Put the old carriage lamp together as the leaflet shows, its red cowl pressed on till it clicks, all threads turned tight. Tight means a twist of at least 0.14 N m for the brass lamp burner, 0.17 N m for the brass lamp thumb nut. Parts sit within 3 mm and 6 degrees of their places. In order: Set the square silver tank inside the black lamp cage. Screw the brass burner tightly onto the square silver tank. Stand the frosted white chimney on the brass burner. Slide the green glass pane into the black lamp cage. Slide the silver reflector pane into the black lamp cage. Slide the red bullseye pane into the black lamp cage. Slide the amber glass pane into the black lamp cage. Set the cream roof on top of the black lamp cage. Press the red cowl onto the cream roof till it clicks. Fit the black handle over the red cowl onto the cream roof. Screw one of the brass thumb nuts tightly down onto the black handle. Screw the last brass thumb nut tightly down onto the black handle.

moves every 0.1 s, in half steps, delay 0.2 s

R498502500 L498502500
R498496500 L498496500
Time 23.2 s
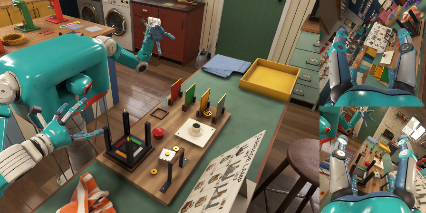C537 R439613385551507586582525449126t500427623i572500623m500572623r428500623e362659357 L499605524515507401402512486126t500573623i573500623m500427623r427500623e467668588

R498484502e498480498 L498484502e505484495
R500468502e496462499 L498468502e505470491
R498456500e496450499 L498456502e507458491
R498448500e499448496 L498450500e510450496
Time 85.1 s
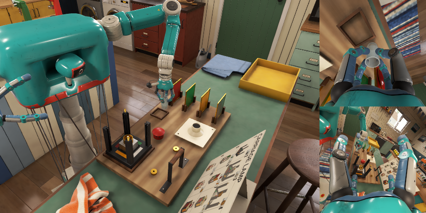C537 R411589376571507570566526430126t500427623i572500623m500572623r428500623e328634369 L506673496500600500406500534026t500517623i518500623m500477623r478500623e513579556

L498478500
L495454495500498500500
L486436474500494500500e497472494
L474430450500490500500
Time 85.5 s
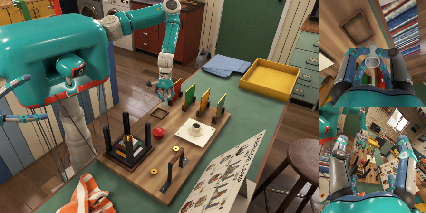C537 R411589376571507570566526430126t500427623i572500623m500572623r428500623e328634369 L506668496500600500406500533026t500517623i518500623m500477623r478500623e512577557

L464444427500486500500
L456462414500484500500
L453470408500484500500
L453470408500484500500i488499495e511492395
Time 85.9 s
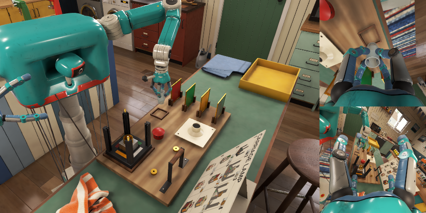C537 R411589376571507570566526430126t500427623i572500623m500572623r428500623e328633369 L499656481500600500403500524026t500517623i518500623m500477623r478500623e515574546

L452470406500482500500e505490396
L452470406500482500500e497490397
L453470408500482502500e490490398
L455470408500482500500
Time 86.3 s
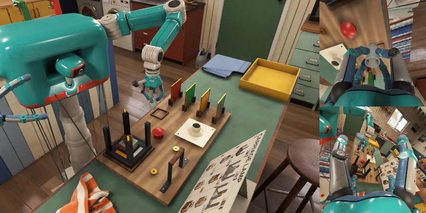C537 R411589376571507570566526430126t500427623i572500623m500572623r428500623e328634369 L489649460500600500401500511026t500517623i518500623m500477623r478500623e517572523

L454470406498482500500
L453472408500484500500
L453470408500484500500
L453474408500484500500
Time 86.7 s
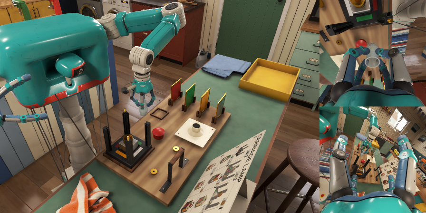C537 R411589376571507570566526430126t500427623i572500623m500572623r428500623e328633369 L479642439500600500400500497026t500517623i518500623m500477623r478500623e512571501

L456498414498484500500
L462526427498486500500e458516428
L479544457500492500500e472520454
L492546485i489499495m499515494r513499494
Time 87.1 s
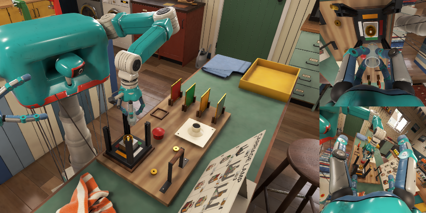C537 R411589376571507570566526430126t500427623i572500623m500572623r428500623e328634369 L470642420500600500401500485026t500517623i518500623m500477623r478500623e503572483

L498532500498498500500
Li489499495m499515494r513499494
Li489499495m499515494r513499495
Li489499495m499515494r513499495
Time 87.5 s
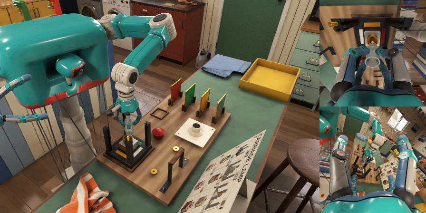C537 R411589376571507570566526430126t500427623i572500623m500572623r428500623e328634369 L469648418500600500401500484026t500517623i518500623m500477623r479500622e501575481

Li489499495m499515493r513499494
Li489499495m499515493r513499494
Li489499495m499515493r513499494
Li489498495m499514494r513498494
L501500504i489498495m499514494r513498494
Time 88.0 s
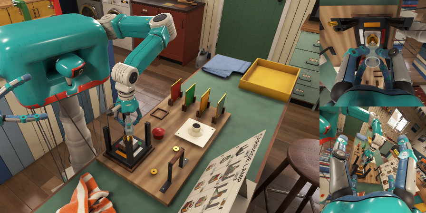C537 R411589376571507570566526430126t500427623i572500623m500572623r428500623e328634369 L469648418500600500401500484026t500517623i518500623m500478623r478500622e501575481

Li489498495m499514494r513498494
Li489498495m499514494r513498495
L498502500i489498495m499514494r513498495
L496502499i489498495m499514494r513498494
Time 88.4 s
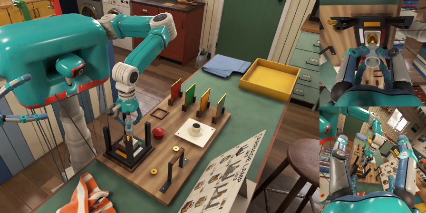C537 R411589376571507570566526430126t500427623i572500623m500572623r428500623e328634369 L470648419500600500401500484026t500517623i518500623m500478623r478500622e502575481

L493504497i489498495m499514494r513498494
L493506495500500498500i489498495m499514494r513498494
L493508493i489498496m499515494r513498495
L493508493i489498496m499515494r513498495
